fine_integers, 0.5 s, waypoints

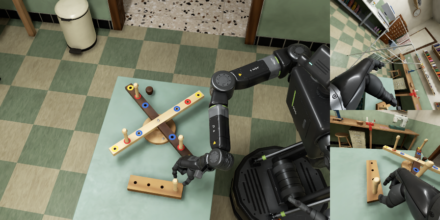R 585 119 75, 34 26 -91, 63 -78 1, 18, tips 15 24 124, 15 70 125, 7 44 74, -10 40 66, -22 39 59. L 329 420 377, 88 -46 -6, -42 -84 34, 96, tips 15 12 123, 21 -106 124, 4 -106 125, -13 -107 122, -28 -104 102. Base. Camera 686 693 1464, -6 -54 -84, -99 16 -4
58505,11878,7484,-27740,-9782,-6208,1766,1473,2416,12421,1525,6974,12537,664,4390,7378,-1004,3998,6608,-2160,3935,5943,32888,41989,37741,19471,-1357,16890,9600,1502,1195,12310,2111,-10564,12424,400,-10618,12530,-1257,-10691,12154,-2816,-10436,10223,0,0,0

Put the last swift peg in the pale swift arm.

60497,13477,5922,-27747,-9769,-6206,985,1473,2916,12421,1528,6357,12540,659,4407,7348,-1006,4003,6624,-2144,3940,5939,32929,42069,37706,19470,-1362,16896,9600,1501,1195,12310,2111,-10563,12425,400,-10616,12531,-1257,-10691,12154,-2816,-10435,10224,1,3,1
